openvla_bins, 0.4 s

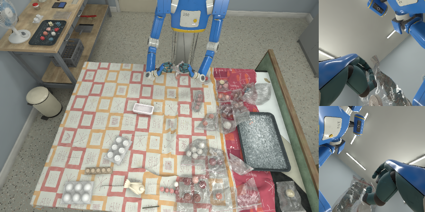R 114 -314 1452, 100 5 -4, -1 -51 -86, 16, tips 17 25 106, 17 69 107, 6 43 75. L 155 -312 1449, -100 -5 3, 0 51 86, 0, tips 17 -43 104, 20 -55 106, 6 -45 63. Base. Camera 2072, -1 -51 -86

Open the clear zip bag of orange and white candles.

146 129 128 126 128 128 44 128 128 128 128 128 128 128 128 128 128 128 128 128 128 128 0 128 128 128 128 128 128 128 128 128 128 128 128
